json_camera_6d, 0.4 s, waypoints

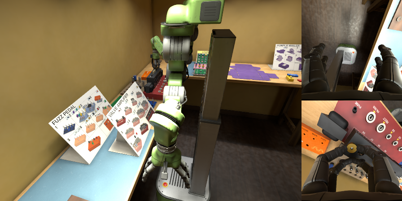R 49 -333 1590, 1 86 50, 35 47 -81, 17, tips 18 -16 145, 18 17 146, -18 6 142, -18 -4 141. L 54 269 555, 4 86 51, -98 -6 17, 126, tips 18 74 147, 18 -74 147, -18 -74 147, -18 74 147. Base. Camera 722, -4 -86 -51
{"right": {"position": [0.049, -0.333, 1.590], "rotation": [0.937, -0.186, 0.294, 0.348, 0.466, -0.813], "gripper": 0.017, "thumb": [0.018, -0.016, 0.145], "index": [0.018, 0.017, 0.146], "middle": [-0.018, 0.006, 0.142], "ring": [-0.018, -0.004, 0.141]}, "left": {"position": [0.054, 0.269, 0.555], "rotation": [-0.177, 0.512, -0.840, -0.983, -0.056, 0.174], "gripper": 0.126, "thumb": [0.018, 0.074, 0.147], "index": [0.018, -0.074, 0.147], "middle": [-0.018, -0.074, 0.147], "ring": [-0.018, 0.074, 0.147]}, "base": [0.000, 0.000, 0.000]}

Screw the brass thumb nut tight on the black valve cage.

{"right": {"position": [0.050, -0.341, 1.603], "rotation": [0.840, 0.275, -0.468, -0.543, 0.449, -0.710], "gripper": 0.003, "thumb": [0.019, -0.005, 0.142], "index": [0.018, -0.001, 0.139], "middle": [-0.018, -0.001, 0.140], "ring": [-0.018, 0.002, 0.139]}, "left": {"position": [0.054, 0.269, 0.555], "rotation": [-0.177, 0.512, -0.840, -0.983, -0.055, 0.174], "gripper": 0.126, "thumb": [0.018, 0.074, 0.147], "index": [0.018, -0.074, 0.147], "middle": [-0.018, -0.074, 0.147], "ring": [-0.018, 0.074, 0.147]}, "base": [0.000, 0.000, 0.000]}
